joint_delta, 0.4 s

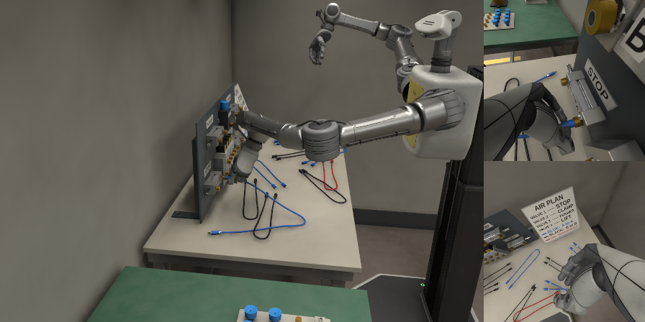R joints 78 111 -66 83 -54 91 -127, 465 -498 464, -13 74 -66, 60 -47 -64, 24, tips 15 30 134, 25 71 135, 6 70 135, -11 71 131. L joints 71 40 -66 75 -128 84 -24, 763 147 113, 50 -36 -79, 1 -91 42, 2, tips 17 -37 122, 19 -63 124, 7 -49 68, -11 -47 60. Torso joints 703. Base. Camera 471 1555 759, 16 -91 -37, -99 -17 0

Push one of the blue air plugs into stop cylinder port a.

R500502500502500500501501t500499499i500500500m500501500r500500500 L501524499543506517513508t499507500i499492500m500501504r500502504 B500500500
